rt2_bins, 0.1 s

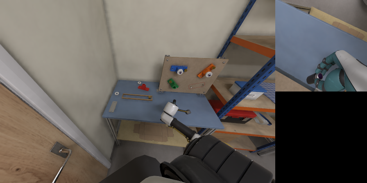R 346 -566 935, 57 -80 -19, -22 7 -97, 11, tips 15 32 124, 24 56 125, 6 60 125, -10 43 56, -22 42 51. Base. Head -30 42. Camera 63 -47 1544, 64 -37 -67, -50 -87 0

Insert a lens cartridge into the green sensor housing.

0 124 120 130 119 136 133 255 128 128 128 128 128 128 128 128 128 128 128 128 128 128 128 128 128 128 128 128
